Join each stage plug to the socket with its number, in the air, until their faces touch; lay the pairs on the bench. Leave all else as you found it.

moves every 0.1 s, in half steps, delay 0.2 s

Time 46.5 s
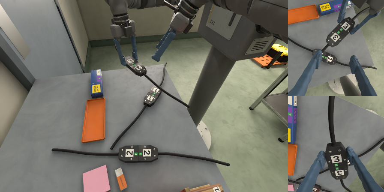C548 R485595391510599487582499558053e496549479 L516573376457590511524500597073e564513287

R513512494498550501500
R515512493496550501500
R515512493496550499500
R514512492494550502500
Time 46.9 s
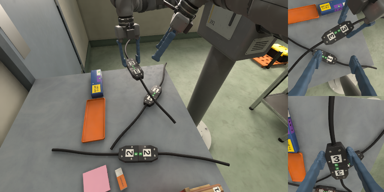C548 R487597390505599484593501537053e497554480 L515573376457590511524500597073e564513288

R512514492494550500500
R514516492494550500500e513546500
R515520493493550498500
R515524493493550498500
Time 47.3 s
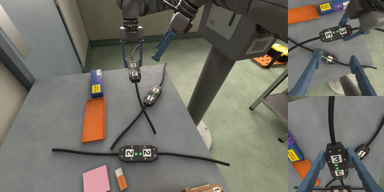C548 R489599389500598481600502510053e498560481 L515573376457590511524500597073e564513288

R515526493492550500500
R512536492492548500500
R513548494492542500500
R509568495494534500500
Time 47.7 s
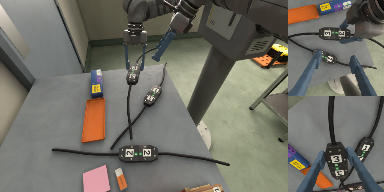C548 R491603388494597478598502479053e501567481 L515573376457590511525500597073e564513288

R507584496496522499500
R504590499
R502584499
R500566500
